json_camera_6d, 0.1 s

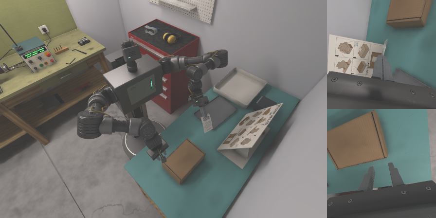R -11 270 958, 20 59 78, -74 61 -27, 35. L 269 42 1082, 34 94 9, -44 7 90, 0. Base. Camera 1098, -3 -62 -79
{"right": {"position": [-0.011, 0.270, 0.958], "rotation": [0.641, 0.521, -0.564, -0.740, 0.614, -0.274], "gripper": 0.035}, "left": {"position": [0.269, 0.042, 1.082], "rotation": [-0.835, 0.341, -0.432, -0.437, 0.068, 0.897], "gripper": 0.000}, "base": [0.000, 0.000, 0.000]}

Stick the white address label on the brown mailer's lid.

{"right": {"position": [-0.006, 0.289, 0.950], "rotation": [0.648, 0.516, -0.560, -0.734, 0.619, -0.279], "gripper": 0.035}, "left": {"position": [0.234, 0.078, 1.056], "rotation": [-0.809, 0.409, -0.423, -0.437, 0.065, 0.897], "gripper": 0.000}, "base": [0.000, 0.000, 0.000]}
